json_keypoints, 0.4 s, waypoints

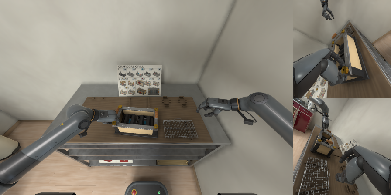R 473 -326 229, 15 26 -95, 49 82 30, 21, tips 17 21 124, 26 72 125, 6 44 74, -13 40 66. L 455 207 150, 29 1 -96, -27 96 -7, 9, tips 15 -29 123, 25 -64 124, 6 -44 69, -13 -40 61. Base. Head 0 45. Camera 131 0 694, 71 0 -71, 0 -100 0
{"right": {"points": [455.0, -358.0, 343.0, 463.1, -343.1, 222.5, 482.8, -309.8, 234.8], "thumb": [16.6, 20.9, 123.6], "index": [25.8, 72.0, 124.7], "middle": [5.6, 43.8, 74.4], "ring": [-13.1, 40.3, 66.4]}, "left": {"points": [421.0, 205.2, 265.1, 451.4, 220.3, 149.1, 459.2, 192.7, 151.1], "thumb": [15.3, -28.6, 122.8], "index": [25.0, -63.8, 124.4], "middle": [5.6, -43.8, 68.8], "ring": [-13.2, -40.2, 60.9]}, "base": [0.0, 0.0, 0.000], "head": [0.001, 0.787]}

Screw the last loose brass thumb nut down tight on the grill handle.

{"right": {"points": [455.0, -358.0, 343.0, 463.2, -342.9, 222.6, 482.6, -310.1, 234.7], "thumb": [16.4, 20.5, 123.6], "index": [25.9, 71.8, 124.7], "middle": [5.6, 43.8, 74.5], "ring": [-13.2, 40.1, 66.2]}, "left": {"points": [421.1, 209.5, 265.0, 454.1, 216.3, 149.4, 456.7, 196.5, 150.7], "thumb": [20.4, -60.8, 109.0], "index": [22.1, -31.0, 107.5], "middle": [5.6, -43.8, 64.6], "ring": [-13.2, -41.2, 57.5]}, "base": [0.0, 0.0, 0.001], "head": [0.002, 0.789]}
